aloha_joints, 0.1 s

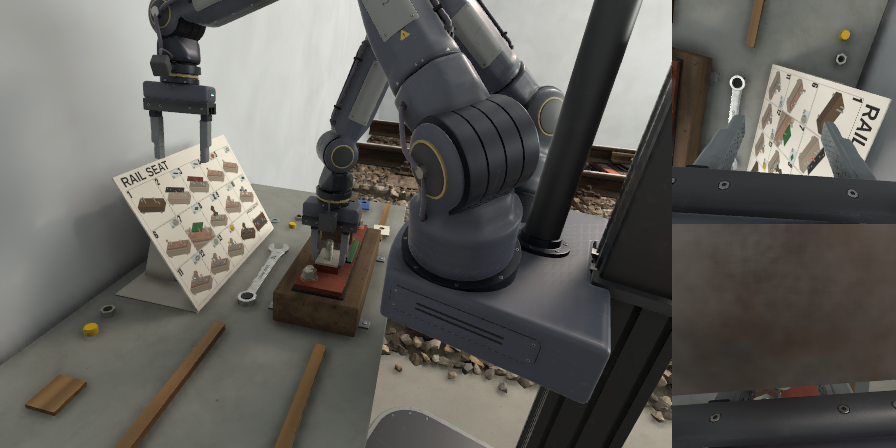R joints -50 65 -14 109 -6 21 118, 335 52 112, 0 0 -100, -94 -34 0, 47. L joints -33 55 -53 71 15 71 111, 564 216 312, -7 11 -99, 86 50 0, 72. Torso joints 582. Base. Camera -42 660 514, 47 -78 -42, -84 -54 8
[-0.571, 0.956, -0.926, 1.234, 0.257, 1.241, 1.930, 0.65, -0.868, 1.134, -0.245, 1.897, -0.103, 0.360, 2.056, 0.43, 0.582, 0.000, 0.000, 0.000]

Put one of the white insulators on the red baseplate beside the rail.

[-0.571, 0.956, -0.926, 1.232, 0.257, 1.242, 1.930, 0.65, -0.867, 1.135, -0.243, 1.897, -0.106, 0.361, 2.051, 0.53, 0.582, 0.000, 0.000, 0.000]
